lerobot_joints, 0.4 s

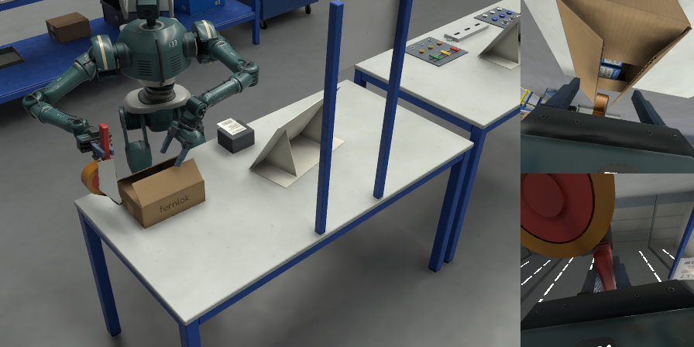R joints 49 63 -50 102 -11 -14 75, 635 -294 319, 95 31 6, -30 94 -15, 22. L joints 87 17 -89 78 96 -54 -15, 551 -70 190, 17 -57 -81, 96 30 0, 94. Torso joints 384. Base. Camera 2353 -360 1468, -75 27 -60, 34 94 -1
{"right_j1.pos": 48.5, "right_j2.pos": 63.4, "right_j3.pos": -50.3, "right_j4.pos": 102.0, "right_j5.pos": -10.9, "right_j6.pos": -13.6, "right_j7.pos": 74.8, "right_grip.pos": 20, "left_j1.pos": 86.7, "left_j2.pos": 17.0, "left_j3.pos": -89.0, "left_j4.pos": 77.8, "left_j5.pos": 95.8, "left_j6.pos": -54.1, "left_j7.pos": -14.8, "left_grip.pos": 85, "t1.pos": 384.1, "forward.pos": 0.0, "left.pos": 0.0, "turn_left.pos": 0.0}

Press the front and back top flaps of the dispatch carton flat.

{"right_j1.pos": 36.5, "right_j2.pos": 57.8, "right_j3.pos": -41.5, "right_j4.pos": 100.9, "right_j5.pos": -21.1, "right_j6.pos": -12.5, "right_j7.pos": 76.7, "right_grip.pos": 1, "left_j1.pos": 82.2, "left_j2.pos": 16.9, "left_j3.pos": -90.6, "left_j4.pos": 77.0, "left_j5.pos": 93.1, "left_j6.pos": -49.5, "left_j7.pos": -15.9, "left_grip.pos": 73, "t1.pos": 384.1, "forward.pos": 0.0, "left.pos": -0.1, "turn_left.pos": 0.0}
